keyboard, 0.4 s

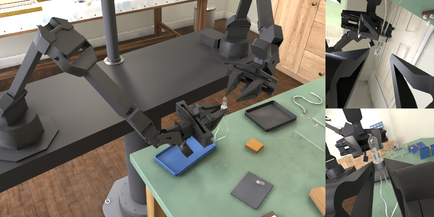R 162 492 647, 89 -12 45, 46 8 -89, 16. L 197 461 676, -67 14 -72, 74 4 -68, 34. Camera 650, 0 60 80, 100 0 0

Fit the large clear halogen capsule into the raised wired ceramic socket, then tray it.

R> a20 f3 s2 k9 q1 j10 x10 L> d36 r17 w45 x1
